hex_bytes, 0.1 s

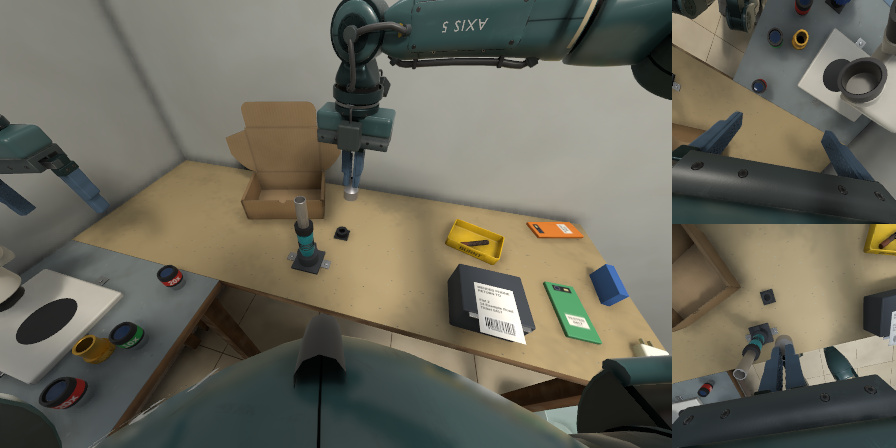R 29 239 350, -1 100 0, 95 1 -31, 6. L -449 239 276, 0 100 0, -100 0 -5, 110. Base. Head -3 46. Camera 482, 0 72 70, 100 0 0

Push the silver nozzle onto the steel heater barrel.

7936FD79A800800800FFF800800800800800800000800800800800800
